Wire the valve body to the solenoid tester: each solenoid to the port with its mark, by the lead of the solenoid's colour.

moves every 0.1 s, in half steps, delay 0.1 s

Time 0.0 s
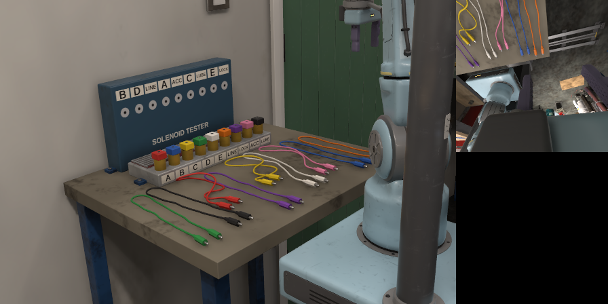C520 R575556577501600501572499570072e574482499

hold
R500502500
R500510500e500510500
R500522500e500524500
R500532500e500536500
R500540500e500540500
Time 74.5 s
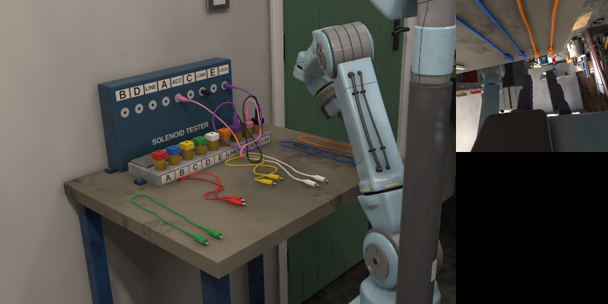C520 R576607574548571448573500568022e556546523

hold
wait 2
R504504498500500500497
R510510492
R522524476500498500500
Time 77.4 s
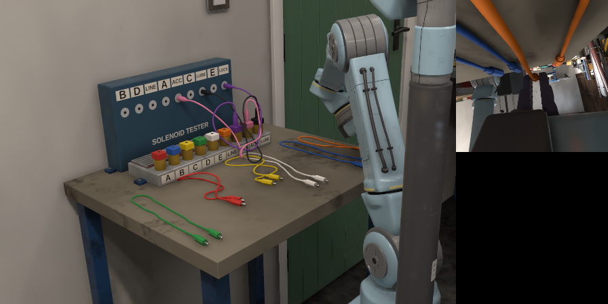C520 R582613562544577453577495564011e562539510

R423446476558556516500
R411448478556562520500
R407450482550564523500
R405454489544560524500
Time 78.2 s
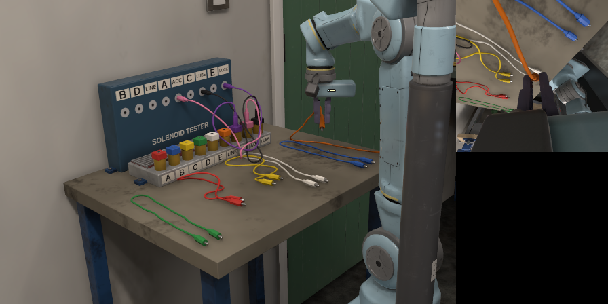C520 R544591557493600503597508477011e574532478

R373452537534542543500
R377454547532528542500
R383464560537504531500
R394474565546476518500
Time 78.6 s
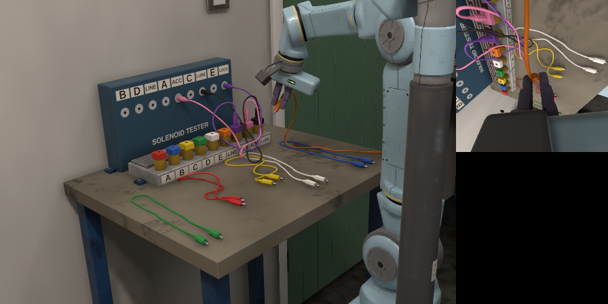C520 R518581566468590531581543459011e572532479

R409488563554452501500
R424500558557436489500
R437510550558428476500
R452520538555428467500
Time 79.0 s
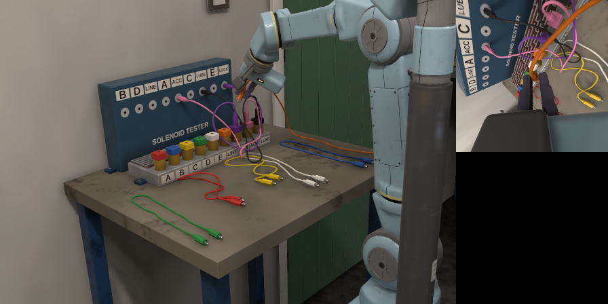C520 R500578578454575548587548510011e566533486

R465528525551430462500
R475536517545436460500
R482538512535452468500
R490532508520470480500
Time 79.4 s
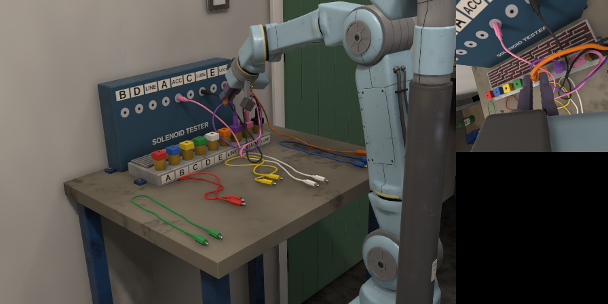C520 R492584583451571550577510562011e562534492

R496522502509486489500
R500512500505494496500
R500504500
hold
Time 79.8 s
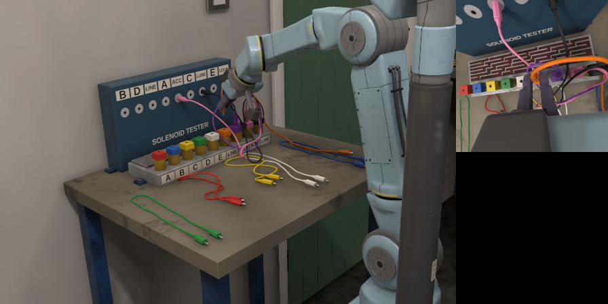C520 R491588584450571550571500570011e562534493

hold
hold
R499500490
R500502478
R501506458
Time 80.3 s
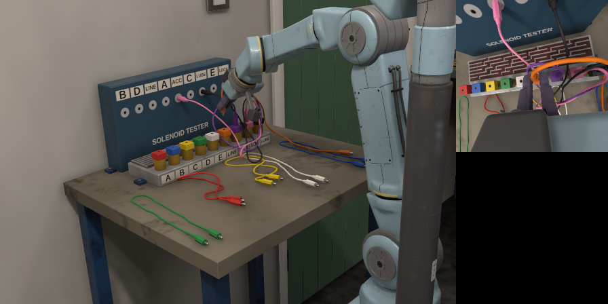C520 R491588583450571550571500570011e562534491

R501516446
R500530460
R499542487
R497534515
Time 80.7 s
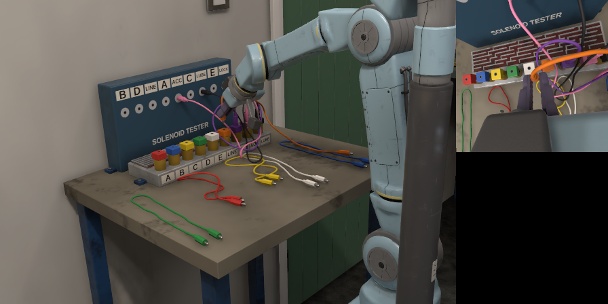C520 R491593574450571550571500570011e564533487

R501516532
R502504542
R499500538
R498500529
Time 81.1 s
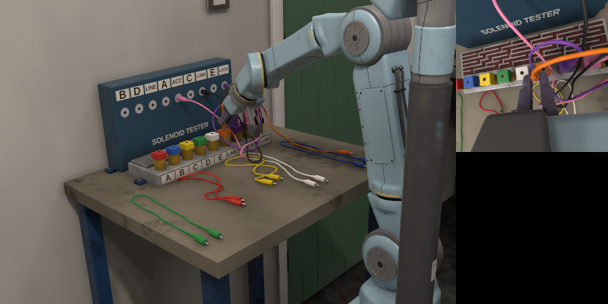C520 R491596581450571550571500570011e561534493

R501500517
hold
hold
R500500500
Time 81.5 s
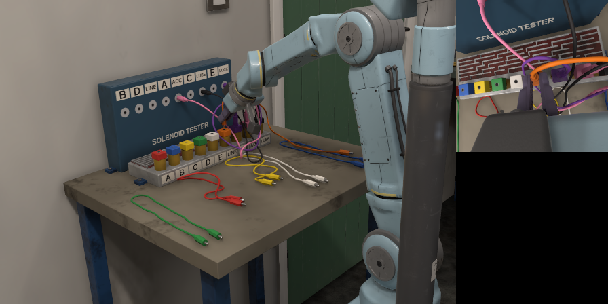C520 R491597584450571550571500570011e560535495

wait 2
R497502501
R494502506
R485502512
R476502518
R471502522
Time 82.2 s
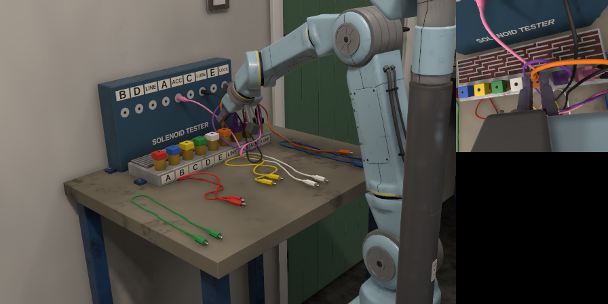C520 R489597586450571550571500570011e558536497

R474502521
R492500509
R510498492
R525496480
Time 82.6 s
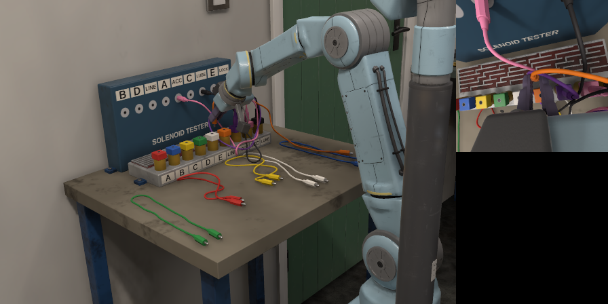C520 R486597589450571550571500570011e557537499

R530496476
R522498481
R512498489
R505500496
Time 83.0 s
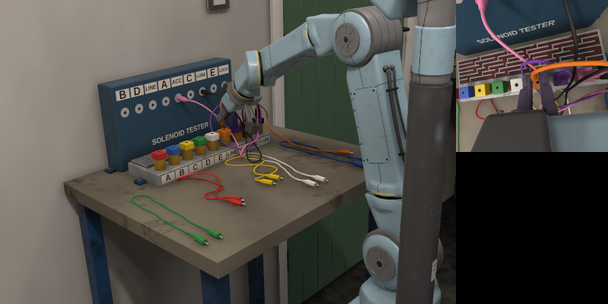C520 R491597584450571550571500570011e560535495

hold
hold
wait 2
R500506500
R500512500
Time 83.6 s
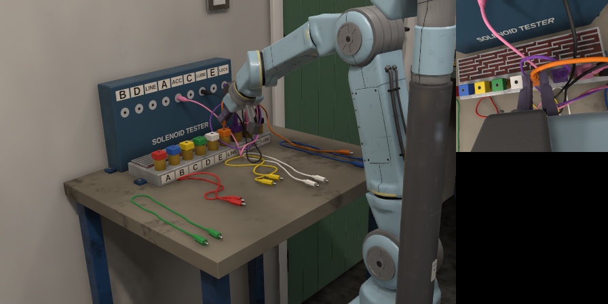C520 R491597584450571550571500570011e560535495

R500516500
R500516500
R500520500
R500522500
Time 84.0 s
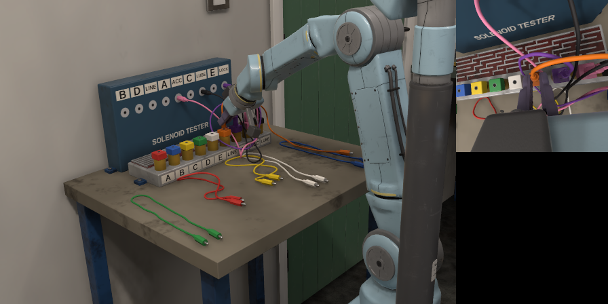C520 R491599584450570551571500570011e560535495

R500524500
R500520500
R500514500
R500508500
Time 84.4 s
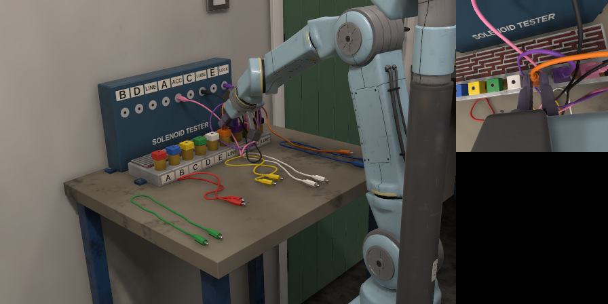C520 R491600584450569551571500570011e560535496

R500504500
R500500500
hold
hold
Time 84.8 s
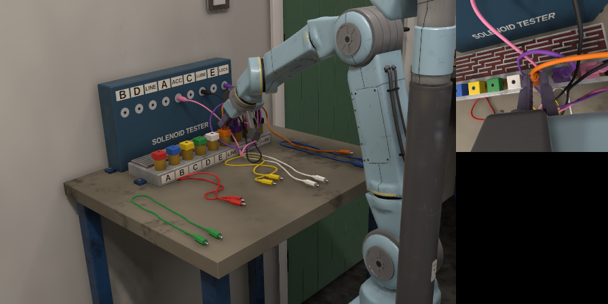C520 R491600584450571550571500570011e560535496

R500500500498500499510
hold
hold
hold
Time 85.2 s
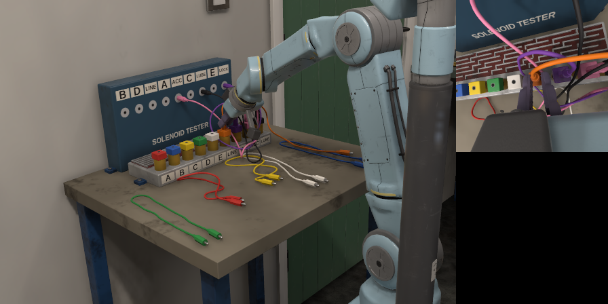C520 R491600584451571550571500570021e560535496

hold
hold
R502498501
R504496498
R512486489
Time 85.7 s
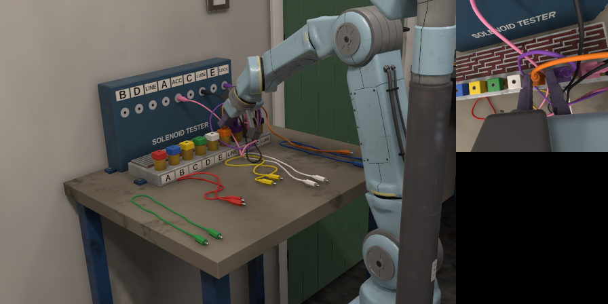C520 R491600584451571550571501570021e560535495

R523474479499500497500
R543468473494500487500
R565472473487498475500
R585488483479496463500
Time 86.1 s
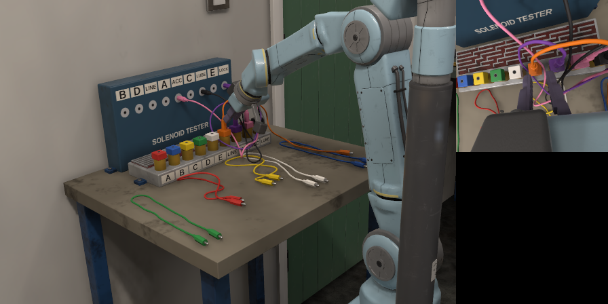C520 R498594579455576547571498570021e565533489

R596504495474494452500
R605516504468492443500
R610522502463492440500
R613524506461492439500
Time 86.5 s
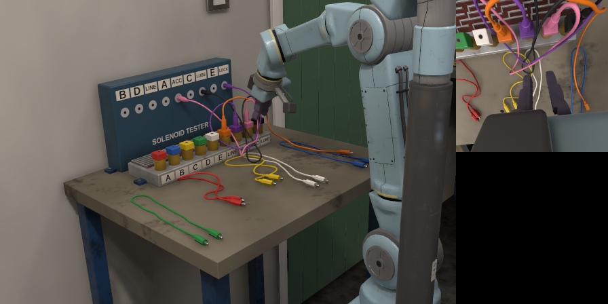C520 R522596578490596524564488576021e564534493

R620526506456490436500
R627526506451490435500
R628526504446490436500
R628524504445490438500
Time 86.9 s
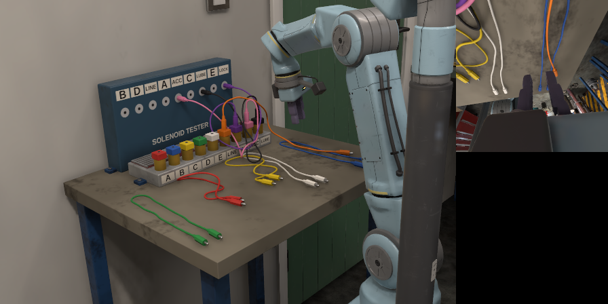C520 R546601578529596495554488583021e558539507

R609524504453492448500
R590522501462494459500
R560518499474496474500
R530514498487498487500
